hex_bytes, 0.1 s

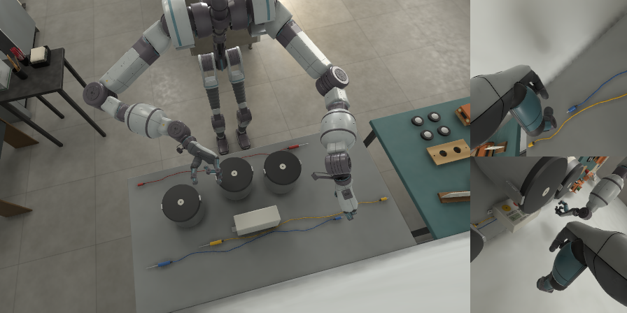R -162 1005 375, 9 -6 -99, 97 23 7, 50, tips 21 9 154, 21 106 155, 8 55 93. L 426 1167 300, 28 96 1, -26 7 96, 11, tips 24 -36 133, 26 -80 135, 9 -54 93. Base. Camera 1305, -4 90 43, 100 5 0

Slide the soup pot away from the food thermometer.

84A8A982083395988094F8008008008008008008008008008397C88B78007DE800E85800800800800800800800800800800800800
